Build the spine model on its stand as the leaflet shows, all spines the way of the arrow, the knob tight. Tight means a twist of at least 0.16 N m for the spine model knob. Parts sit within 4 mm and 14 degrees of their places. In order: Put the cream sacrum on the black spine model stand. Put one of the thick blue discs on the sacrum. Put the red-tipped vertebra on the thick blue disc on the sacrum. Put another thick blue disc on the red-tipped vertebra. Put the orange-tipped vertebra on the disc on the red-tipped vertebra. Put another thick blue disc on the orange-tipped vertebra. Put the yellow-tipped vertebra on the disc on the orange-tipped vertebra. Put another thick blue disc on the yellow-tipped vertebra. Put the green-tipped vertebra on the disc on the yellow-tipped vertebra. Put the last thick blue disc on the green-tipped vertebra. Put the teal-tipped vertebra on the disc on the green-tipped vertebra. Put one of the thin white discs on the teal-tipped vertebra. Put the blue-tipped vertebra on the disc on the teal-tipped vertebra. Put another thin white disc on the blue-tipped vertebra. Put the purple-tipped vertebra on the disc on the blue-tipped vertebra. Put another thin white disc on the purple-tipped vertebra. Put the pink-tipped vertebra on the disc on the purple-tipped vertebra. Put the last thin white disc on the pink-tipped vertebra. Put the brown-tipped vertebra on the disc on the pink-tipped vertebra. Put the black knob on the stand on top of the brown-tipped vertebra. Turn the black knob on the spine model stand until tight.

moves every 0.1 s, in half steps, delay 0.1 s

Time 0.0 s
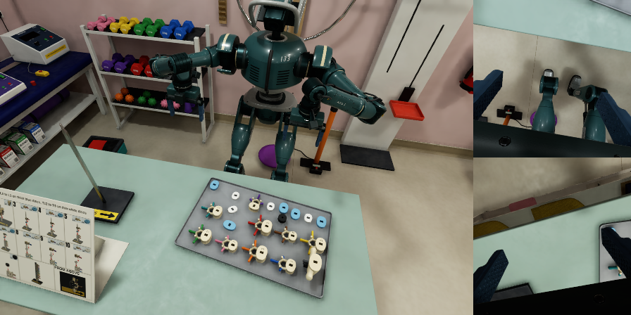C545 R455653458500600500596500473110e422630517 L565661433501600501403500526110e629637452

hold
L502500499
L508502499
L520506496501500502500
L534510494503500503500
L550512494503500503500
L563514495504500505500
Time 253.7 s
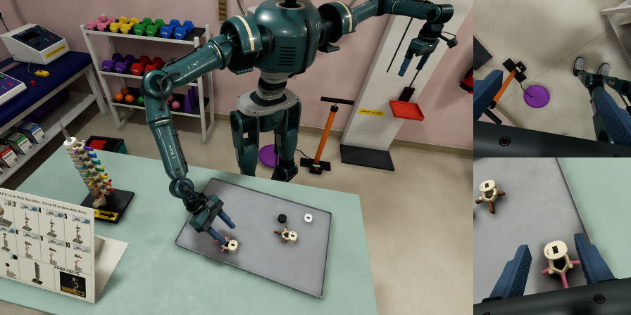C545 R501692351565570471459499409052e448600416 L684623503500600500413500451110e662578574

R510506498
hold
hold
hold
R499514498500498500500
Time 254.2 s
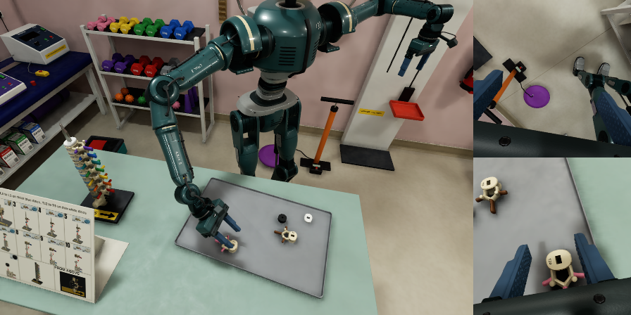C545 R503693351565571473462499407052e449601415 L683623503500600500413500451110e662578574

R499530498
R500540500500496500500
R501540502
R500538500
R500534500
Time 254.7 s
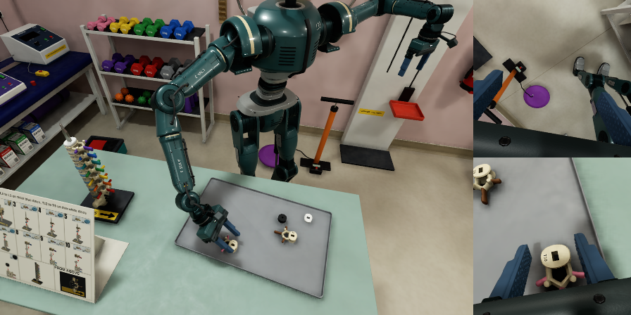C545 R503702351566571474464499407052e454608413 L683623503500600500413500451110e662578574

R500530500
R500526500
R500516500
hold
hold
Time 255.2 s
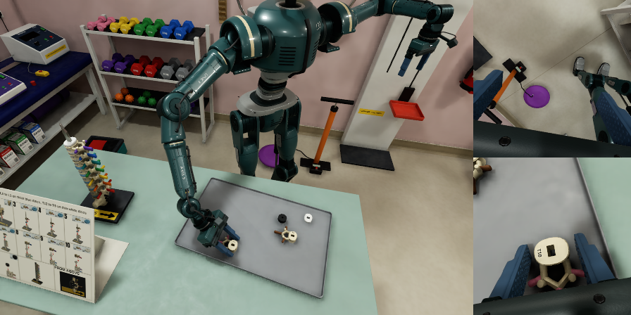C545 R503708351566571474464499407052e456612413 L683623503500600500413500451110e662578574

R501500502500500500493
hold
R500500500500500500493
R500500500500500500493
hold
R500500500500500500493
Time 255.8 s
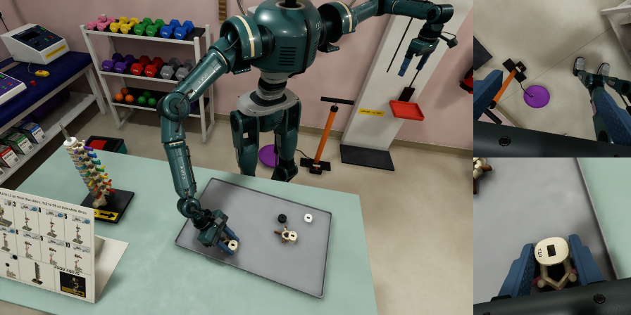C545 R503708351566571474464499407038e456612413 L683623503500600500413500451110e662578574

hold
hold
R500498500
R500484500500500500493
R500466500500500500504
R499448498
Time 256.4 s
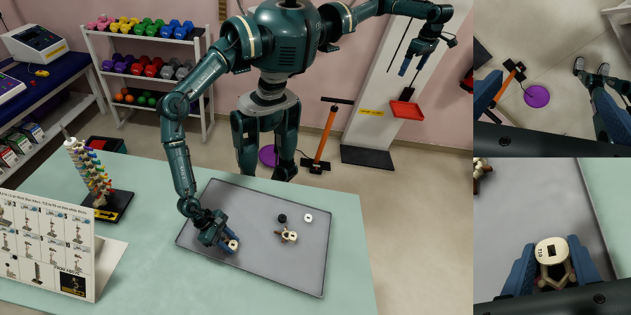C545 R503706351566571474464499407036e454609413 L683623503500600500413500451110e662578574

R500442500
R500448500
R500460500
R500476500
hold
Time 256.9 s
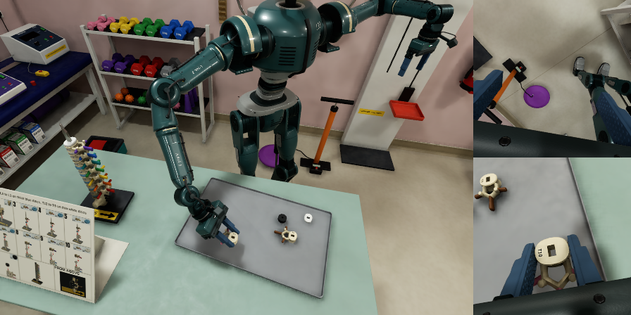C545 R503693351566571474464499407037e449601415 L683623503500600500413500451110e662578574

hold
hold
R490492502499504498500
R478480505498510496500
R461464510498520494500
R446450512497528493500
